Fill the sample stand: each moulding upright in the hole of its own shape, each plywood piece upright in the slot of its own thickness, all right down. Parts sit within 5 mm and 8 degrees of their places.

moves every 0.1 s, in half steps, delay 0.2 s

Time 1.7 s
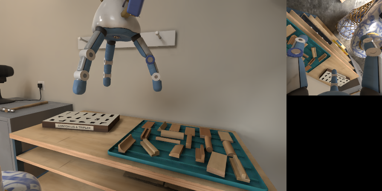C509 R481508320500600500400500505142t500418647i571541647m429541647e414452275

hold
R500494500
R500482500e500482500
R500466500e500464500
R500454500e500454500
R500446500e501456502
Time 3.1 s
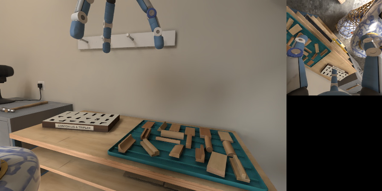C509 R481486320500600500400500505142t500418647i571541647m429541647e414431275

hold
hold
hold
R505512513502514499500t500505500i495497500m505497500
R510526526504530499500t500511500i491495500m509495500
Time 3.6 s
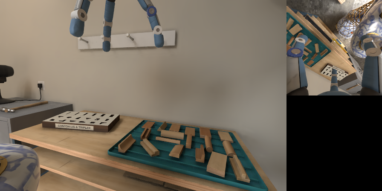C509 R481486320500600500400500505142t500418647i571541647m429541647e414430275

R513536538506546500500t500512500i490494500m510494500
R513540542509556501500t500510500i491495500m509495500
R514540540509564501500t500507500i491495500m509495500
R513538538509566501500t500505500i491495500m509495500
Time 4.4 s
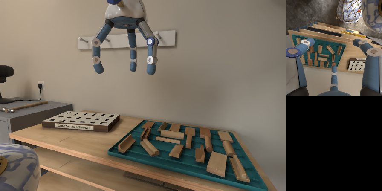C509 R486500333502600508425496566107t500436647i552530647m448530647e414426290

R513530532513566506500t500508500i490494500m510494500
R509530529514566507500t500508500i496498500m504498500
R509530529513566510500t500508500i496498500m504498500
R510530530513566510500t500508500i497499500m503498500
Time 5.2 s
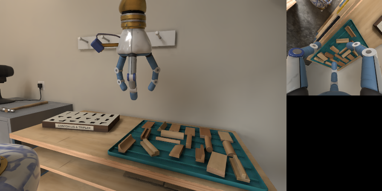C509 R491513347506598521515478596073t500453647i538522647m462522647e416425304

R511532532512564514500t500502501i505503501m496503501
R512536534513564516500
R512538536516564517500i504502501m496502501
R514540540516562517500
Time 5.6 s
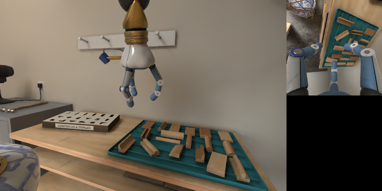C509 R493521354507596528564474572064t500458647i534520646m467520646e419426315

R515544543516560517500
R517548547513556516500
R515546543509536512500
R512536536
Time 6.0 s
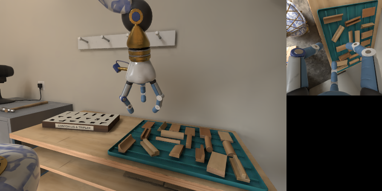C509 R496529362509594534590478538068t500458647i537521647m464521647e423428324

R506520521502502499500
R501506508502500499500
hold
hold
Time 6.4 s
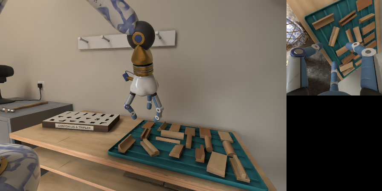C509 R499536369510593536596482522068t500458647i537521647m464521647e427432333

B501499499
B505493491
B512482476
B519469459
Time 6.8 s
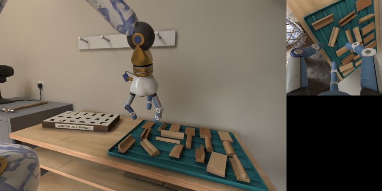C509 R499536370510593536596481522068t500458647i537521647m464521647e427432333

B525458447
B529452439
R502500499 B530450437
B528453440
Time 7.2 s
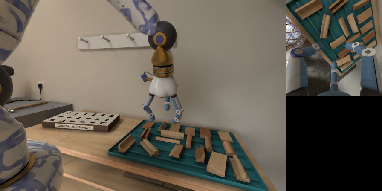C509 R519536366514593535598481511068t500458647i537521647m464521647e444432337

B523460449
B517471462
B510484479
hold
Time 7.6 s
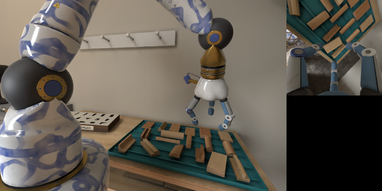C509 R554537355520593532598482493068t500458647i537521647m464521647e476432341

hold
hold
hold
hold
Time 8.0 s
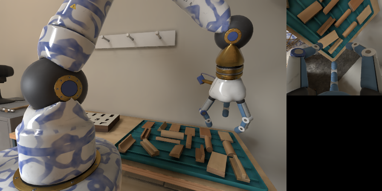C509 R557536353521593531598481491068t500458647i537521647m464521647e478432341

hold
R494510496499512507500
R490520491497528514500
R487528488494544522500
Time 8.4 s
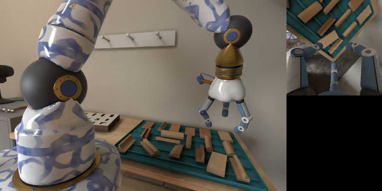C509 R557536353521593531598481491068t500458647i537521647m464521647e478432341

R486530486491556525500
R488532487489562526500
R490532491487564527500
R491532493486566523500
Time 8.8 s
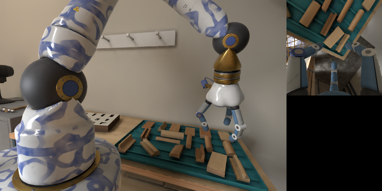C509 R554543350514597520590496457068t500458647i537521647m464521647e480436350

R491536493484564519500e516546571
R490548491485558517500
R492560490486550512500
R493564492490530508500
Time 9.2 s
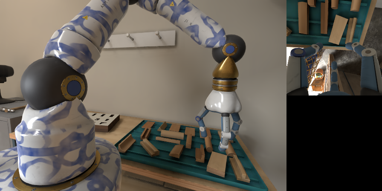C509 R552550348504600506561502421068t500458647i537521647m463521647e484445364

R494554496
R497532497
hold
hold
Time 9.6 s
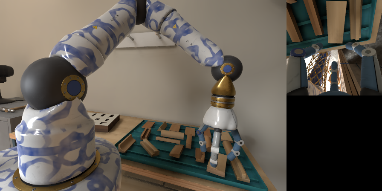C509 R550562346499600500545500411068t500458647i537521647m464521647e488451369

hold
hold
hold
R504512499499502498500
R505524496499504498500
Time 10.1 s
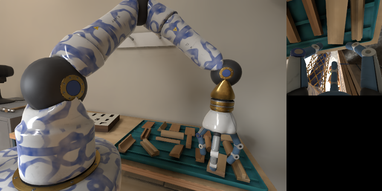C509 R550563346500600500546500411068t500458647i537521647m463521647e489452369

R505534496
R501536497
R500532500
R500524500t500503500i497499500m503499500
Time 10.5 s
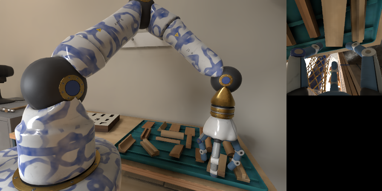C509 R551569346500600500544499410068t500458647i537521647m464521647e491454370

R503512501t500505500i495497500m505497500
Rt500505500
R501500504t500505500i495497500m505497500
Rt500502499i497498499m503498499
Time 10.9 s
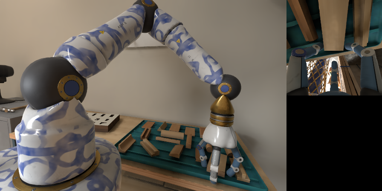C509 R551573346500600500544499410060t500462647i533519647m467519647e494457370

Rt500506499i493496498m507496498
hold
Rt500506499i494495499m505497499
Rt500506499i494494499m504498500
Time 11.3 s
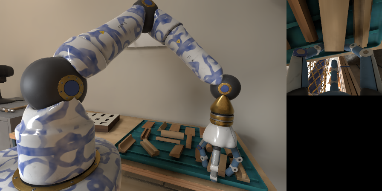C509 R552573346500600500544499410052t500465646i530519646m473516645e494457370

Rm502499500
Ri495493498
R500496500t500504499i497494499m499501500
R500482500t500503499i498495499m497501500
